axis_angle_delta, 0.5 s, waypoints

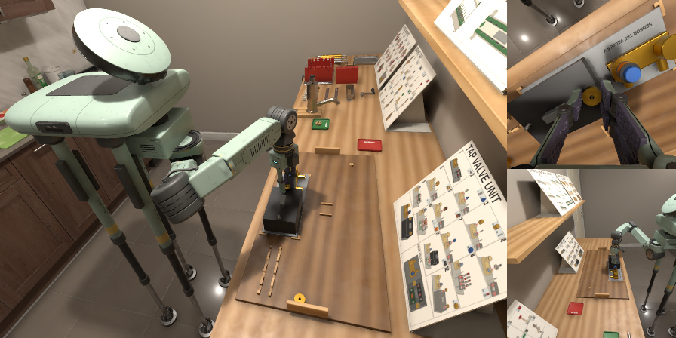R 564 13 102, 0 0 -100, 50 86 0, 26. Base. Camera 723 -694 727, -28 75 -60, 96 26 -12

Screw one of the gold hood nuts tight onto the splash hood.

position: 0.0 0.0 0.0; rotation: 0.00 0.00 -1.00 69.4; gripper: 2.0
base: 0.0 0.0 0.0
